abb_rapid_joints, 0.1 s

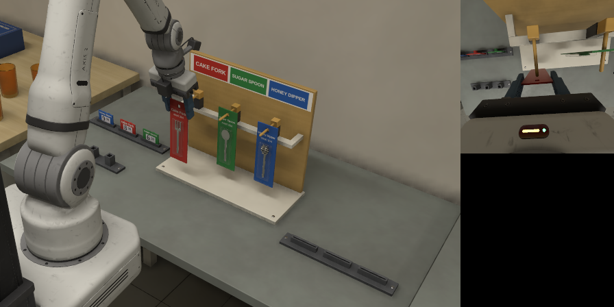R joints -6 15 125 -6 25 16, 521 37 213, 26 -2 -97, -9 -100 0, 55. Torso joints 526. Camera -557 -663 933, 74 38 -55, 48 -87 5
MoveAbsJ [-5.8,15.3,125.4,-6.2,24.5,16.2], vmax, fine, tool0;
g_MoveTo 54.8;
Set_torso [525.9];

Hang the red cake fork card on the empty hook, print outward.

MoveAbsJ [-5.7,15.4,125.5,-7.4,23.0,17.1], vmax, fine, tool0;
g_MoveTo 51.8;
